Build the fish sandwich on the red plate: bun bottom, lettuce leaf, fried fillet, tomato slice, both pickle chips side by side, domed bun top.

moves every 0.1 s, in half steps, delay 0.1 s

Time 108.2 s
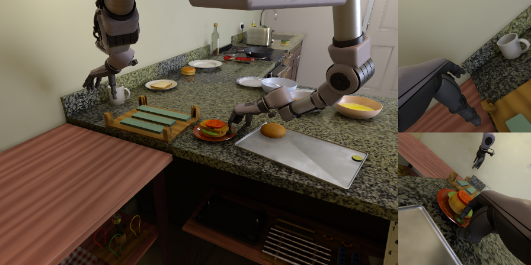C528 R538626495468595508408467522012t515528624i522565626m505543574r489540566l473538560e603548428 L400591517479597508584522451096t515512623i526395624m505394625r484394622l460398603e451517426

hold
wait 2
R501502499
R504502498
R507500498501500501500
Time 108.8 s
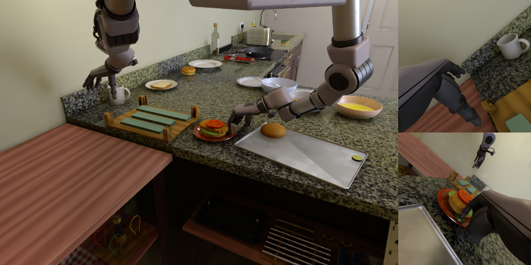C528 R538626495468594507408467522012t515528624i522566626m505543574r489540566l473538560e602549428 L400591517479597508584522451096t515512623i526395624m505394625r484394622l460398603e451517426

R510500498
R510500498502500504500
R508500500500500506500
R510500498500500506500i500497499
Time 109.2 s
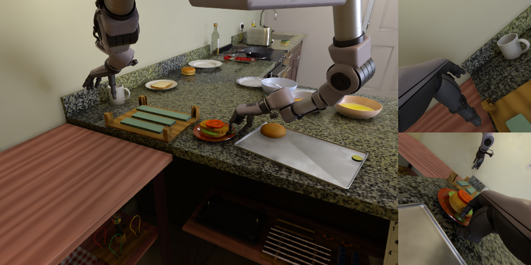C528 R539626495465593508409464522013t515528624i522567626m505543574r489540566l473538560e603548427 L400591517479597508584522451096t515512623i526395624m505394625r484394622l460398603e451517426

R510500498503500506500
R510500498503500506500
R508500500502500507500i500496499
R508500500500500506500
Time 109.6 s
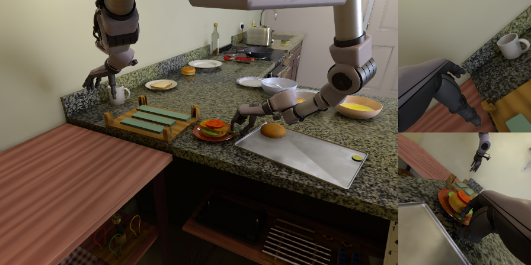C528 R541625495461591510411460521013t515528624i522567626m505543574r489540566l473538560e604548427 L400591517479597508584522451096t515512623i526395624m505394625r484394622l460398603e451517426

R507500498502500504500i500495499
R504500498
Ri500495499
Ri500494499
